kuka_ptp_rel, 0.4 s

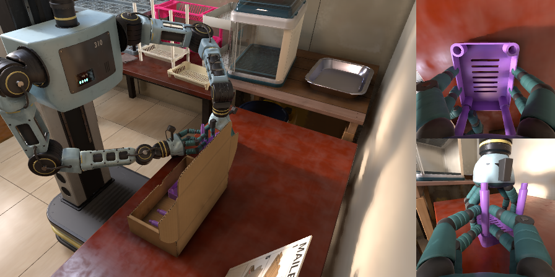R joints -1 2 -47 86 -49 11 138, 420 173 663, 57 82 3, 82 -57 3, 9, tips 19 -13 131, 19 12 131, -19 13 131, -19 -13 131. L joints 76 49 -96 97 79 -75 -145, 473 220 633, 0 0 -100, 97 -26 0, 83, tips 19 49 131, 19 -50 132, -19 -50 131, -19 49 132. Torso joints 502. Base. Camera 868 -600 1352, -38 70 -61, 87 49 2

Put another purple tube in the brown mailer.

R: PTP_REL {A1 1.95, A2 1.92, A3 -2.47, A4 1.51, A5 0.72, A6 -2.91, A7 2.85}
R: GRIP(0.0)
R: SET_thumb({thumb_x 0.0, thumb_y 20.5, thumb_z -14.8})
R: SET_index({index_x 0.0, index_y -27.4, index_z -28.0})
R: SET_middle({middle_x 0.0, middle_y -28.4, middle_z -26.6})
R: SET_ring({ring_x 0.0, ring_y 28.0, ring_z -27.4})
L: PTP_REL {A1 0.00, A2 0.01, A3 0.00, A4 0.00, A5 0.02, A6 0.03, A7 -0.28}
L: GRIP(67.7)
